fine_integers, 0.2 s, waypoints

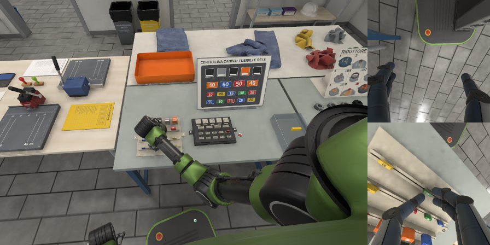R 522 -38 834, -5 15 -99, -47 87 16, 13, tips 0 -16 146, 12 15 147, -12 14 146. L 129 254 720, 4 2 -100, -99 11 -4, 126, tips 0 75 145, 12 -74 147, -12 -74 147. Base. Head -21 56. Camera 98 -24 1655, 52 -20 -83, -35 -94 0
52178,-3793,83402,7644,-30293,-2526,1347,0,-1611,14593,1152,1458,14677,-1151,1435,14642,12934,25381,72000,-20633,23112,-136,12610,0,7517,14544,1151,-7407,14654,-1152,-7407,14654,0,0,0,-3605,9811

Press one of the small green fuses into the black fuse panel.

52192,-3955,83340,7654,-30298,-2541,1354,0,-1604,14596,1151,1447,14682,-1151,1469,14653,12939,25376,72000,-20629,23107,-133,12610,0,7519,14542,1152,-7410,14652,-1152,-7410,14652,1,0,0,-3617,9818
